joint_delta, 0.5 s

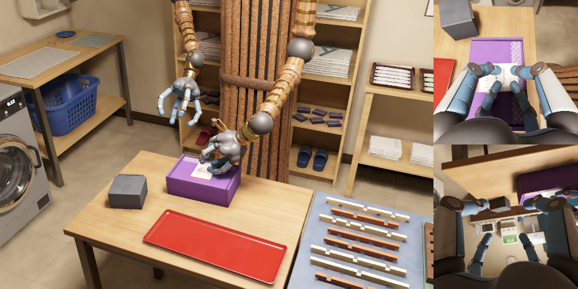R joints -39 -46 3 113 -51 -32 35, 371 -199 191, 79 4 -62, 47 60 65, 107, tips 0 -63 179, 63 0 179, 0 63 179, -63 0 179. L joints -45 -1 40 77 46 -75 41, 517 11 115, 4 -69 -72, -68 -55 49, 35, tips 0 28 179, 28 0 179, 0 -27 179, -28 0 178. Torso joints 724. Base. Camera 1697 538 1026, -78 -32 -54, -38 92 0

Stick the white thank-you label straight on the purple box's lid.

R503502499497494500503501t500500500i500500500m500500500r500500500 L492499483517501505529501t500500500i500500500m500499501r500500500 B500500500
